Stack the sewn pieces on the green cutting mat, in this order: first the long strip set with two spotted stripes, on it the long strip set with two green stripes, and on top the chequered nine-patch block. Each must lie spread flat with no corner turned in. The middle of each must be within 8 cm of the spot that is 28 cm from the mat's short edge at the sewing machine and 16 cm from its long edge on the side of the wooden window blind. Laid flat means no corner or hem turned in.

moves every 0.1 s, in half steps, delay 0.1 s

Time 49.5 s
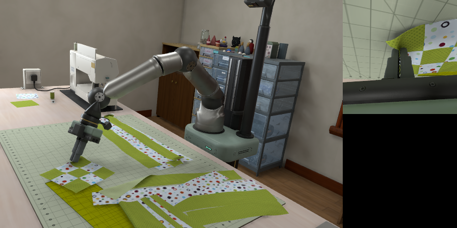C517 R424626479473588461582500443002e513538542

R528472532502532499500
R530478535502534499500
R530486537500536500500
R533496538500538500500
R535500541502538499500
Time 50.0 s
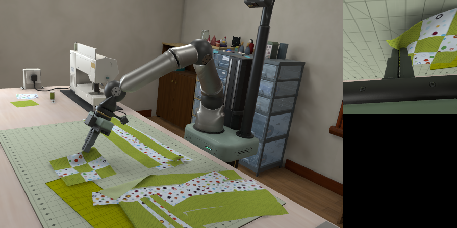C517 R432621489462588471559499419002e528530541

R538500544503538500500e568496481
R542500548503536497500e568500481
R546502553503536495500
R551502559506538495500
R559500565509536495500
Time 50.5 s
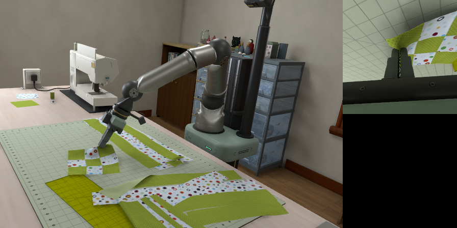C517 R444621503457590488527500404002e546529538

R566502570509532495500
R567502577509530492500
R566502578509522492500e559492510
R560502581510510494500
R549500587510496494500
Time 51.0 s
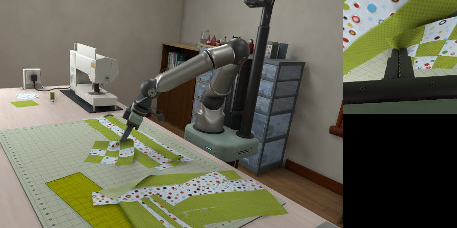C517 R462621524461592504506507400002e563525541

R535500592510482494500
R515502588510472494500
R500502579509466495500
R491502572507464499500
R485504568506464500500
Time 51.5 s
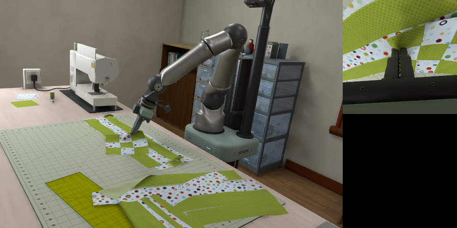C517 R465621546463593502532514406002e557510558

R481514567507464499500
R476520566507466502500
R477520562505472503500
R482518555504478502500
R486514542504484502500
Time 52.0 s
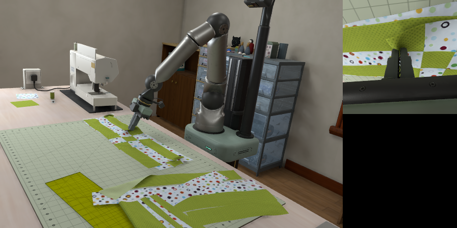C517 R459626564463593496557519420002e541503575

R491508529501490502500
R496504514501496502500
hold
hold
hold
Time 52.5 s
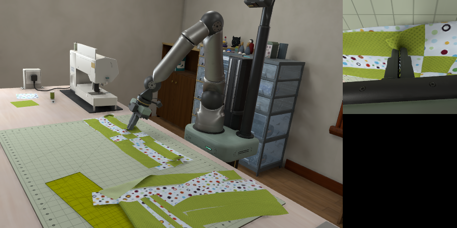C517 R458627568462592496560521423002e538503578

R500500500500498500523
hold
hold
hold
R498496501500502500500
R495484504499504498500
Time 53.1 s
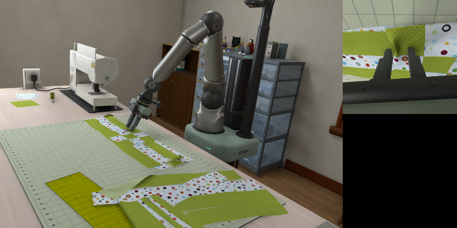C517 R458627568462592495560521423025e538503578

R492470509496506498500
R481458530493510498500
R467452550490514498500e506488534
R454460569490518498500
R446470579490518498500
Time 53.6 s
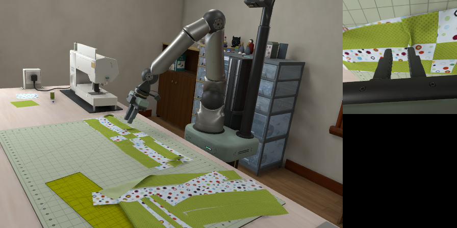C517 R453617576463593493553515417025e539500585

R443484587490518498500
R443492587490518498500
R443502584489520496500
R446508581489518496500
R453514570492516499500
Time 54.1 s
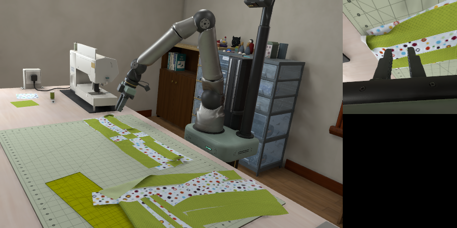C517 R437614599464593491538505408025e525503589

R462518557493512501500e445520500
R473518539494508500500e456518498
R483514526497506500500
R495508512
R497502503500502500500
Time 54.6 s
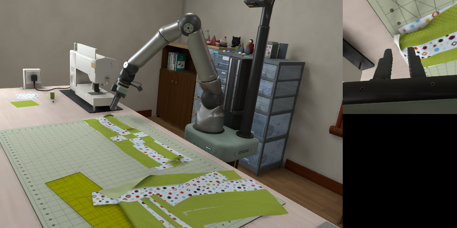C517 R429618611464593489529500404025e515507590

hold
hold
R502506499500500500475
R502512499
R499516498
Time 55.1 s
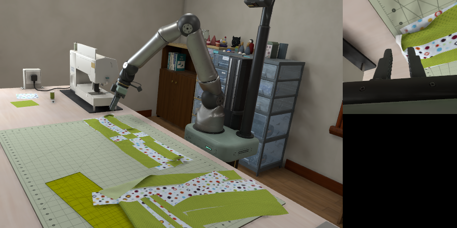C517 R429619611464593489529500404007e514507589

R497518500
R498518501
R498520501
R497522505
R497522508
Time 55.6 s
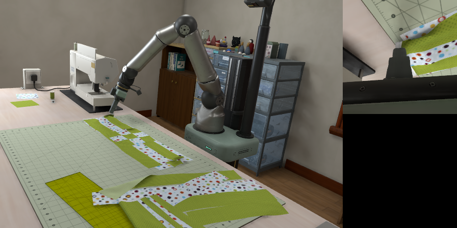C517 R428625611464593489529500404000e510510590

R498518510
R498514510
R498510507
R498506507
R498504510
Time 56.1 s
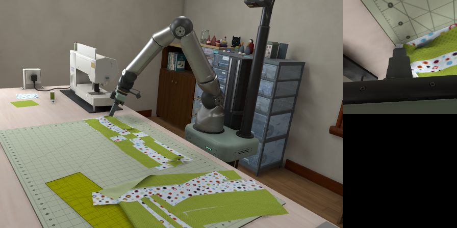C517 R428628613464593489529500404000e507511591

R495504512
R495504512
R496504511
R498504510
R498502507
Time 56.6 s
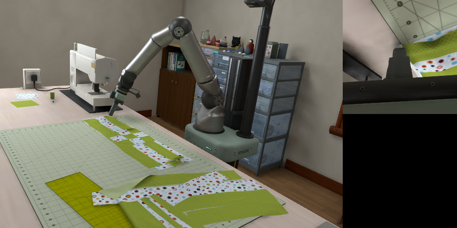C517 R427628616464593489529500404000e506511592

R498502504
hold
hold
R500490500
R500476500
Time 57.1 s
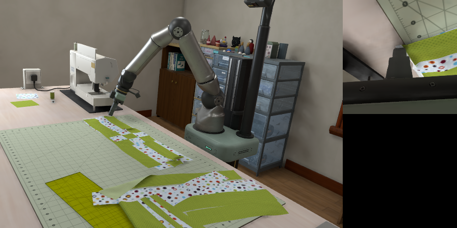C517 R427629617464593489529500404000e506511592

R500462500
R500456500
R500460500
R500472500
R500486500
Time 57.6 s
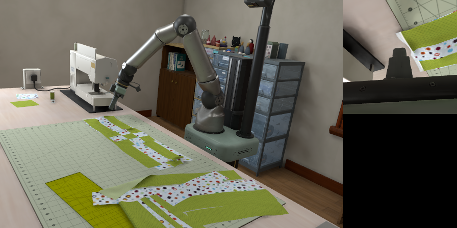C517 R427619617464593489529500404000e512508592

hold
hold
hold
R505488493500500500540
R511474488500500500540
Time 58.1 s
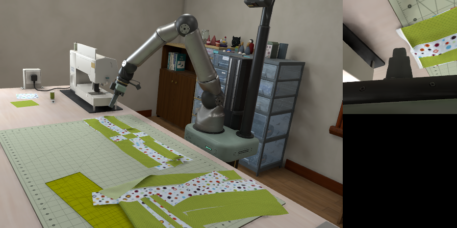C517 R427617616464593489529500404003e513507592

R521454479500500500540
R528438471500500500526e565474499
R534428465
R534428465
R530434471
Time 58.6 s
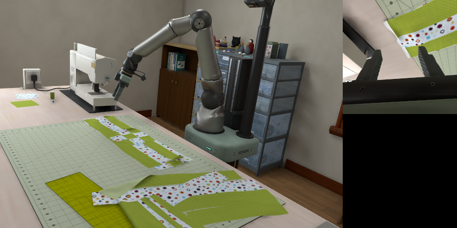C517 R435600608464593489529500404060e531500594

R524446476
R518460481
R511474488
R505488493
hold
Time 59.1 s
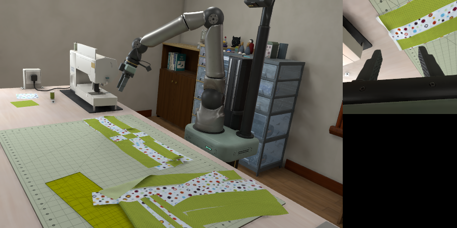C517 R439590604464593489529500404060e542497603

hold
hold
hold
hold
hold
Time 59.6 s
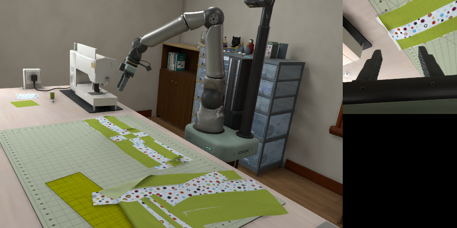C517 R439590604464593489529500404060e542497603

hold
hold
hold
hold
hold
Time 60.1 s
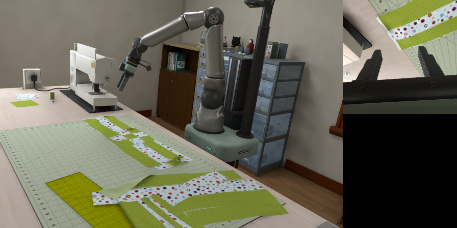C517 R439590604464593489529500404060e542497603

done
